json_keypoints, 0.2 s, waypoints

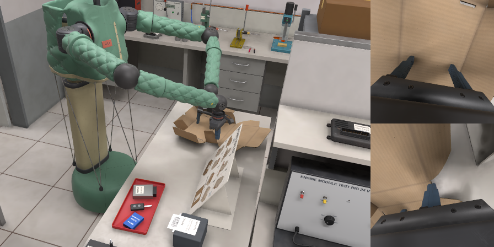R 923 -48 68, 7 1 -100, 2 -100 -1, 0. L 772 92 16, 0 -17 -99, -100 0 0, 88. Base. Camera 1570 -1507 1180, -42 72 -55, 85 53 4
{"right": {"points": [915.4, -49.6, 187.3, 923.2, -38.4, 67.7, 923.5, -58.4, 67.5]}, "left": {"points": [771.8, 111.8, 134.6, 718.1, 91.5, 16.3, 825.9, 92.0, 16.3]}, "base": [0.0, 0.0, 0.000]}

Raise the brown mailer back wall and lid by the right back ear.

{"right": {"points": [888.7, -48.6, 198.5, 901.8, -37.5, 79.3, 902.3, -57.5, 79.2]}, "left": {"points": [770.5, 111.9, 119.0, 717.0, 91.4, 0.5, 824.9, 92.3, 0.8]}, "base": [-0.1, -0.1, 0.000]}
